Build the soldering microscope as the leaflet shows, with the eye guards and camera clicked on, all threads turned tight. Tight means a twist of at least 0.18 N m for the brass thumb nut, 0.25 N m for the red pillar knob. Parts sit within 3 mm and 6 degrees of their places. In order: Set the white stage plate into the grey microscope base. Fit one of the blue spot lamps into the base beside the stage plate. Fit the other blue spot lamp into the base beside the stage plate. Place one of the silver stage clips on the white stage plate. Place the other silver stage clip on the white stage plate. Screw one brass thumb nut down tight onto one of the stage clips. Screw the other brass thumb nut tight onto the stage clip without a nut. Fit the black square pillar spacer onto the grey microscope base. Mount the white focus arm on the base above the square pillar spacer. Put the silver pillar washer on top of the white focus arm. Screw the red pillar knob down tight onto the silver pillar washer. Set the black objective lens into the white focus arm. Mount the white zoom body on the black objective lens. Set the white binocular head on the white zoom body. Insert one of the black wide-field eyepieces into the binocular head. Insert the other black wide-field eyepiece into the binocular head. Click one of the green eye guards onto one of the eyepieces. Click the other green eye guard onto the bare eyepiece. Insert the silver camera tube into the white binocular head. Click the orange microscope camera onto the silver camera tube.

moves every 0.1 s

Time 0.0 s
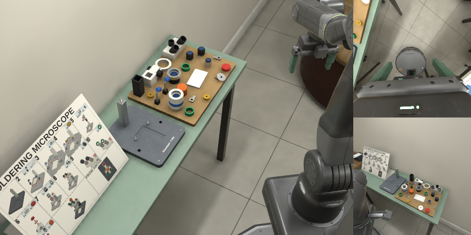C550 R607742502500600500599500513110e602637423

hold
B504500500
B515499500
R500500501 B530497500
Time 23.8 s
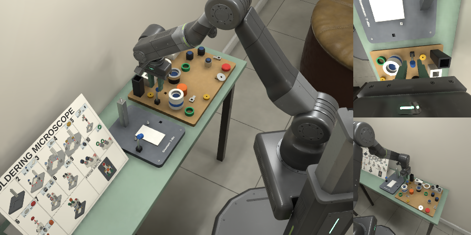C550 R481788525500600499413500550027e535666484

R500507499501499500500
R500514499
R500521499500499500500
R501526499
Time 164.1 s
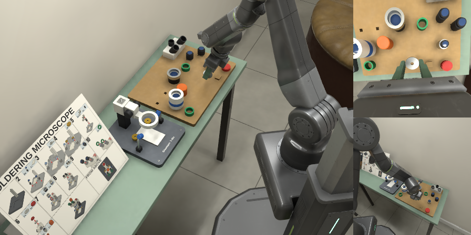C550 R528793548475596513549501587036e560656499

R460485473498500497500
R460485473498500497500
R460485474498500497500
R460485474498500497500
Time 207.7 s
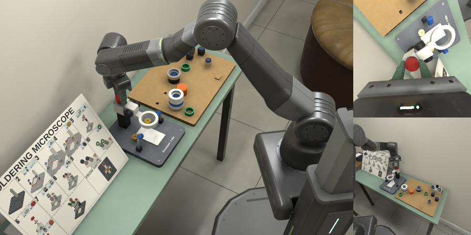C550 R452775499500600500551500414037e526669468

hold
hold
R501499499500501500510
R501499499500501500506
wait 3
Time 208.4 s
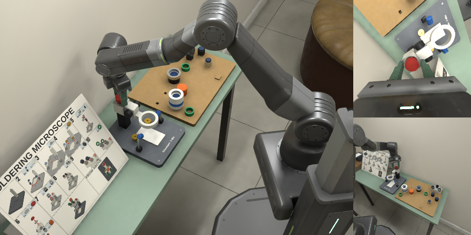C550 R452774499500600500550500414043e526669468

R501499500
hold
hold
R501492500
R503486502500499500527
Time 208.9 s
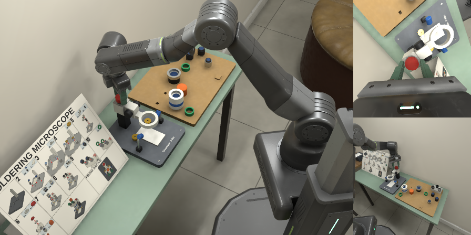C550 R452773499500600500550500413043e526669468

R510485510500490500500
R517489521500480500500
R525501532500470500500
R531512538500464500500
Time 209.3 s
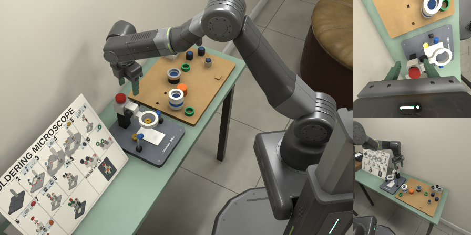C550 R460771510500600500577500436069e531665472

R533516540500461500500
R533516540500460500500
R533517540500460499500
R533517540500460499500
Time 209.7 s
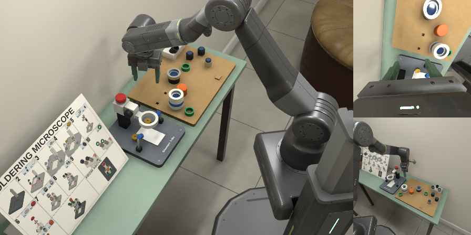C550 R474779528501600500600499491070e534665482

R533517540500460500500
R534516541500460500500
R533516541501460500500
R532517539501461500500
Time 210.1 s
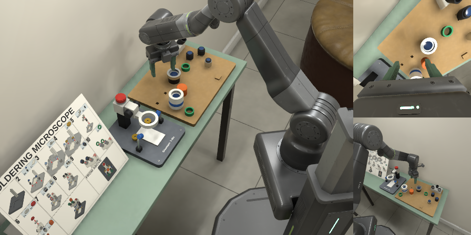C550 R489786546500600500587500549070e538668493

R530518535500464500500
R526518530500470500500
R516517518501482500500
R506514506501493500500
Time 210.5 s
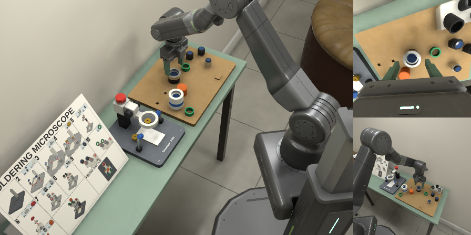C550 R497794557500600500564500577070e539672503

R501508500
R501502499
hold
hold
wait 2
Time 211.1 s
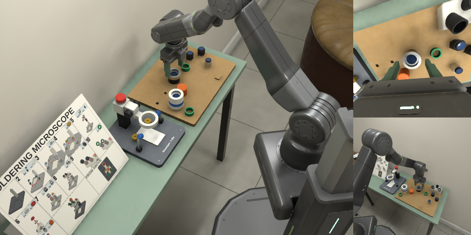C550 R497796557500600500563500577070e538673503

hold
R500498499
hold
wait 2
R501502499
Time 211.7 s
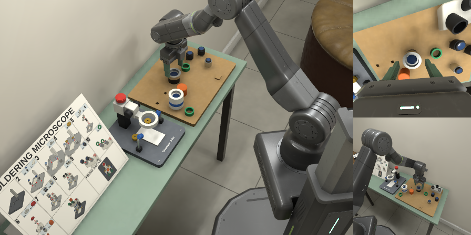C550 R497796557500600500563500577070e538673503

R501505499
R500509499
R500511500
R501510500
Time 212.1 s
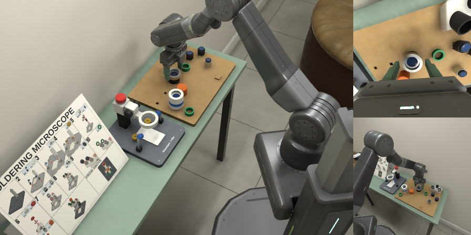C550 R497800557500600500563500577070e537675504

R501506499
R501502499500500500500
hold
hold
R501499499500500500479
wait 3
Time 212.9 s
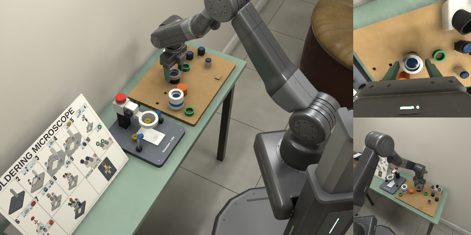C550 R497801557500600500563500577070e536676505

hold
hold
hold
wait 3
R501493499500500500490
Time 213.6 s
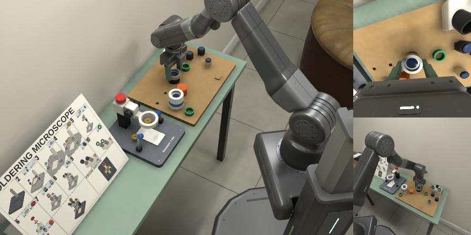C550 R497801557500600500563500577055e536676505

R501485499
R499473495
R497464490
R495461479
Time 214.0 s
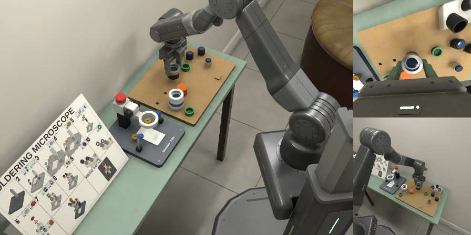C550 R496793555500600500563500577054e540670501

R492465468
R489473460
R487482455
R486488452
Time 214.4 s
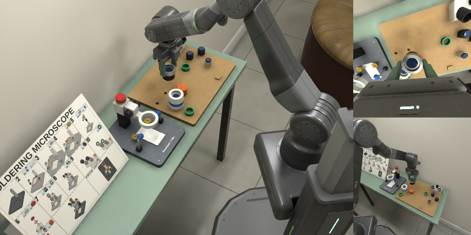C550 R491780538500600500563500577054e543662489

R486490452
R487489452
R487489452
R486490452
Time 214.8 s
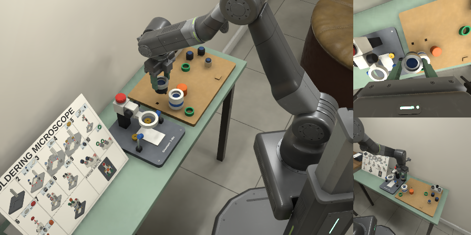C550 R485775517500600500563500577054e543657476

R486490452
R486490452
R487491453
R488493457
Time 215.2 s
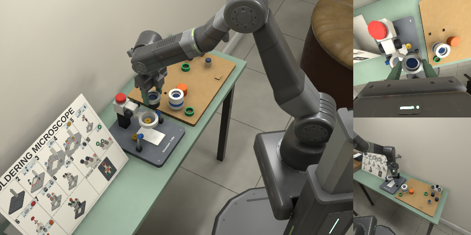C550 R479772496501600500563499577054e543654465

R490498463
R494505478
R498509492
R501506499
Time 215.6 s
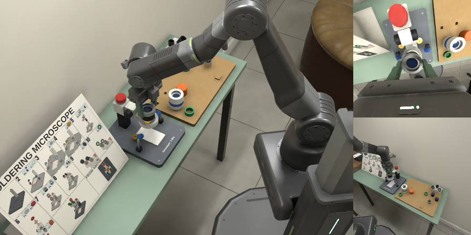C550 R475773485501600500563500577054e542655460

R501501500
hold
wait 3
R501499501
hold
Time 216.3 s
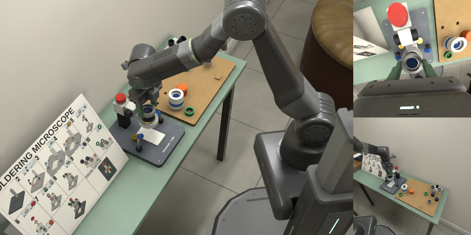C550 R476774485501600500563500577054e541655461

hold
hold
R502502500
R502504500
R501504500
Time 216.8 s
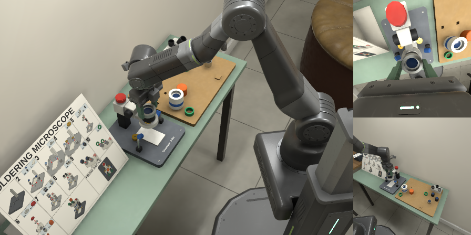C550 R476775486501600500563500577054e541656461

R501503500
R501504500
R501503500
R501501500
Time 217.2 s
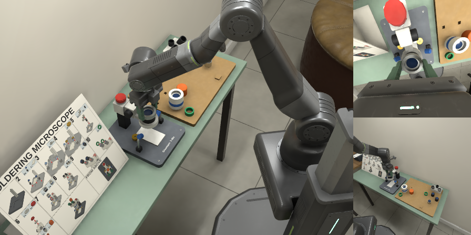C550 R476777486501600500563500577054e540656461

hold
R501499500
hold
R501500500
R501502500
R501506500
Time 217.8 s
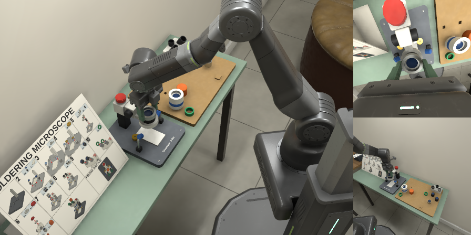C550 R476778486500600500563500577054e539657461

R501510500
R501512500
R501509500
R501506500500501501510
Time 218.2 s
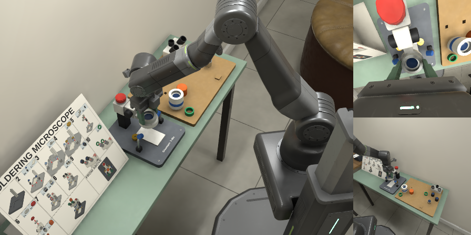C550 R476783486500600500563500577054e537659461

R502502500500501501507
R502501500500500500500
hold
hold
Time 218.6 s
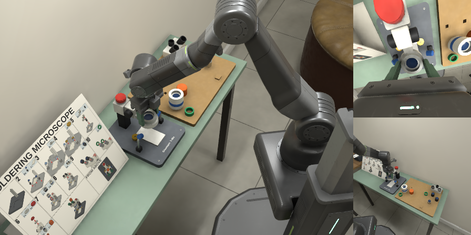C550 R476784486500600500564500577061e537659461

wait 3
R501494500
R501486501500500500508
R505477507500501500500
R511473515500502500500
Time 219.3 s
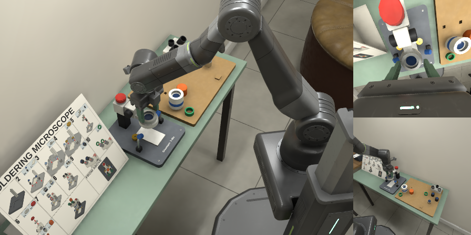C550 R477778487500600500564500577061e540656462

R519484528500504500500
R525501538500505500500
R527509542500506500500
R528510542500506500500
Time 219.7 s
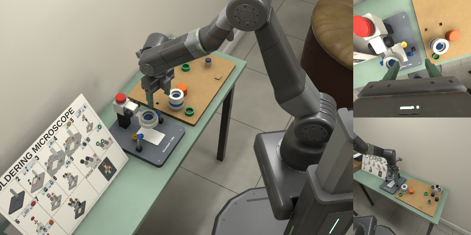C550 R486776502500600500570500572069e545654469

R529510542500506500500
R528512541500505500500
R522519533501504499500
R516525524501503499500
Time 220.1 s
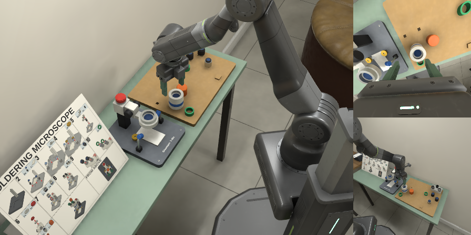C550 R497782519500600499575500566069e546656479

R509523512
R504515504
R501507500
hold
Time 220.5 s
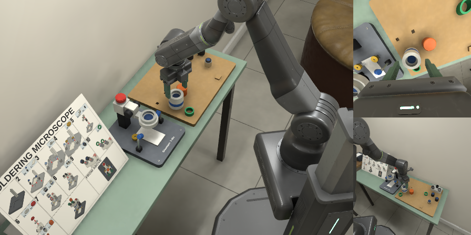C550 R499790522501600500576500565069e542659483

hold
R501499499500501501500
hold
R501499500500500500500
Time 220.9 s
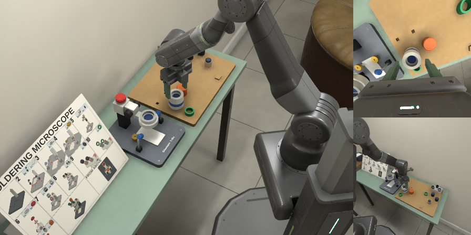C550 R500790522500600500576500565069e543659483

hold
R500500499
R500502499
R500506499
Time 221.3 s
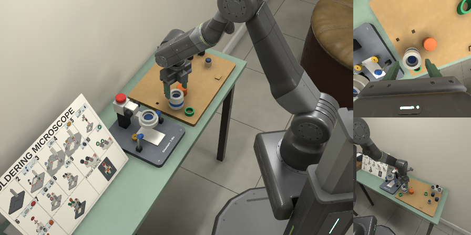C550 R499790522500600500576500565069e542660483

R500512500
R501517500
R501520500500499500500
R501519499
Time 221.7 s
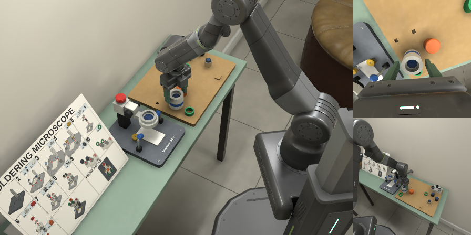C550 R499797522501600500576500565069e538664485

R501514499
R501508500
R501503500
hold
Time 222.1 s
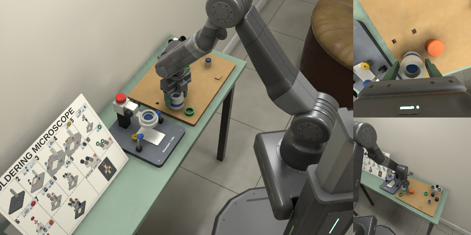C550 R499802522501600500576500566069e535666486

hold
R501499499501500500479
hold
R500499500
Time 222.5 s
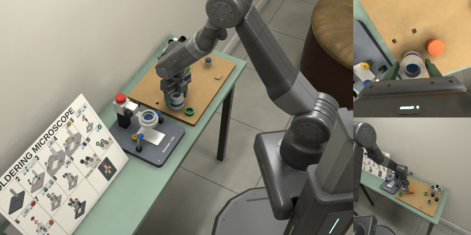C550 R499802522501600500576499566069e535666486

hold
R501499500
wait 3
R501499500500500500490
hold
hold
R501494499
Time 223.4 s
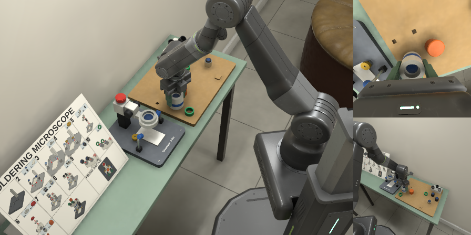C550 R499802522501600500575499566055e535666486

R501486499
R499474497
R496463493
R491458486
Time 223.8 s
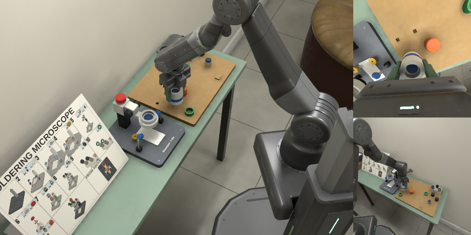C550 R498792521501600500576499565055e541660482

R487458479
R483464471
R480470467
R477474464
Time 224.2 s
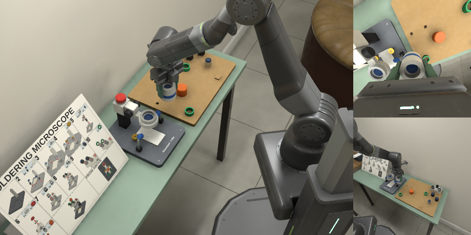C550 R491777509501600501576499566055e546654472

R477477463
R476477463
R477480464
R480491467
